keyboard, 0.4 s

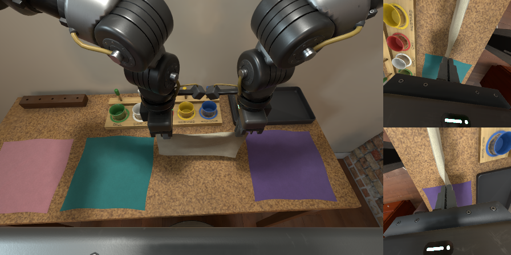R 128 420 270, 0 100 0, -5 0 100, 2. L -67 420 263, 0 100 0, 4 0 -100, 2. Base. Head 0 56. Camera 1440, 0 83 56, 100 0 0

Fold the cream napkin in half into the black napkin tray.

R> x1 L> s1 z2
